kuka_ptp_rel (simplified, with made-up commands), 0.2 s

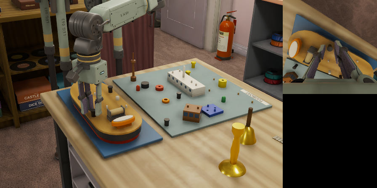R joints -8 103 96 75 76 87 -2, 759 -300 82, 0 0 -100, -90 -44 0, 28. Torso joints 584. Base. Camera 1593 -656 587, -75 47 -46, 53 85 0

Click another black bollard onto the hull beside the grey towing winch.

PTP_REL {A1 -0.13, A2 1.26, A3 -0.90, A4 -0.55, A5 -0.92, A6 1.35, A7 0.49}
